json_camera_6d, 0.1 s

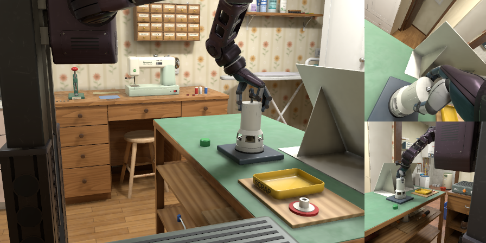R 199 -41 993, -1 97 23, 100 2 -4, 50, tips 10 9 104, 20 71 105, 4 71 105, -8 34 50, -18 34 45. Base. Camera 334, 0 -97 -23
{"arm": {"position": [0.199, -0.041, 0.993], "rotation": [0.039, -0.234, 0.971, 0.999, 0.020, -0.035], "gripper": 0.050, "thumb": [0.010, 0.009, 0.104], "index": [0.020, 0.071, 0.105], "middle": [0.004, 0.071, 0.105], "ring": [-0.008, 0.034, 0.050], "little": [-0.018, 0.034, 0.045]}, "base": [0.000, 0.000, 0.000]}

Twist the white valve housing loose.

{"arm": {"position": [0.198, -0.040, 0.992], "rotation": [-0.473, -0.217, 0.854, 0.881, -0.104, 0.462], "gripper": 0.034, "thumb": [0.012, 0.047, 0.093], "index": [0.018, 0.049, 0.101], "middle": [0.005, 0.052, 0.100], "ring": [-0.008, 0.035, 0.048], "little": [-0.018, 0.035, 0.043]}, "base": [0.000, 0.000, 0.000]}
